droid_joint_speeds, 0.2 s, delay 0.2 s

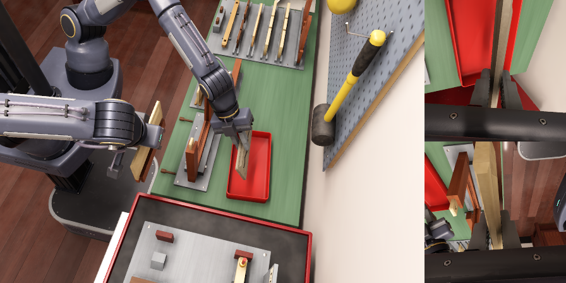R joints 44 15 54 98 -6 72 100, 417 -181 300, 0 44 -90, -100 -1 0, 14. L joints -23 56 0 73 -32 32 134, 642 -47 146, 45 -21 -87, 89 6 45, 13. Torso joints 529. Base. Camera 650 -565 972, -10 52 -85, 97 23 3

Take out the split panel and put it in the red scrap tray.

[0.00, 0.00, 0.00, 0.00, 0.00, 0.00, 0.00, 1.00, -0.06, 0.12, -0.14, -0.03, -0.04, -0.18, 0.10, 1.00, 0.000, 0.000, 0.000, 0.00]
